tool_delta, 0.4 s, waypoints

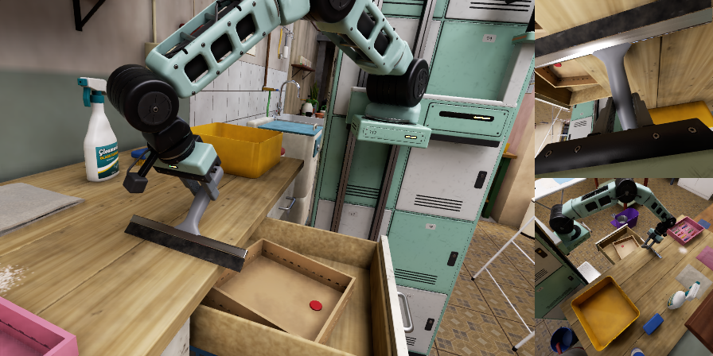R -102 214 523, 28 79 54, -91 5 40, 30. Camera 1183, 3 32 95, 100 -10 0

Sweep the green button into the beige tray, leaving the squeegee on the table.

R447474542519501524470
